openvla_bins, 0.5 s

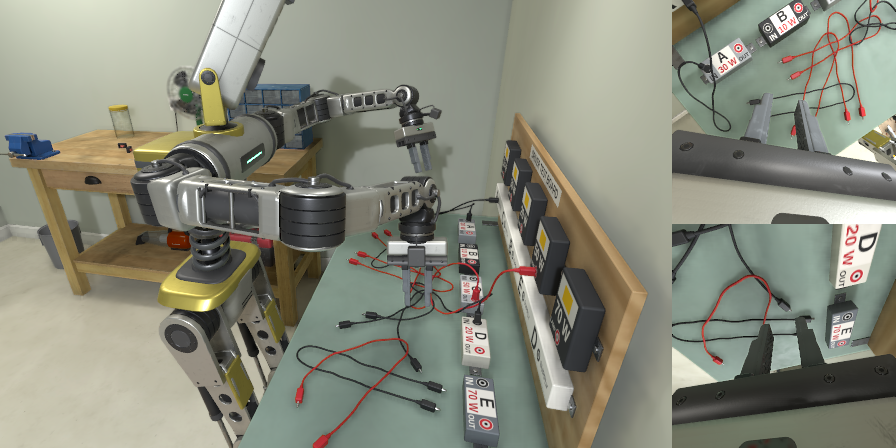R 160 147 813, 4 98 17, 97 0 -22, 27. L 252 -164 1203, 25 97 6, -86 25 -44, 27. Base. Camera 1474, -3 -90 -44

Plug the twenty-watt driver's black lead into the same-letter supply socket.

119 149 129 82 73 110 62 128 128 128 128 128 128 62 128 128 128
